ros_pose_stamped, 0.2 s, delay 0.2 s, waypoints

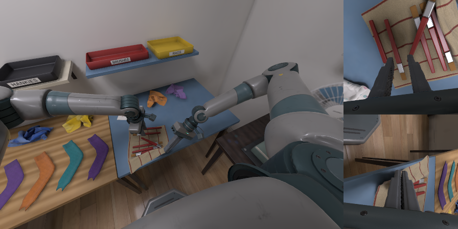R 378 -108 57, -11 71 -69, 18 70 69, 2. L 524 -21 78, 16 -7 -98, -89 42 -18, 29. Base. Head -23 49. Camera 127 -32 650, 60 -25 -76, -38 -92 0
right_pose: {position: {x: 0.3784, y: -0.1083, z: 0.0568}, orientation: {x: -0.063, y: -0.918, z: -0.383, w: 0.084}}
right_gripper: {position: 0.0020}
left_pose: {position: {x: 0.5243, y: -0.0208, z: 0.0777}, orientation: {x: -0.535, y: 0.840, z: -0.075, w: 0.050}}
left_gripper: {position: 0.0292}
base: {forward: 0.0000, left: 0.0000, turn_left: 0.000}
head: {pan: -0.395, tilt: 0.858}

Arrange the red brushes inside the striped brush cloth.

right_pose: {position: {x: 0.3783, y: -0.1078, z: 0.0571}, orientation: {x: -0.061, y: -0.917, z: -0.385, w: 0.081}}
right_gripper: {position: 0.0000}
left_pose: {position: {x: 0.5230, y: -0.0199, z: 0.0751}, orientation: {x: -0.522, y: 0.849, z: -0.072, w: 0.041}}
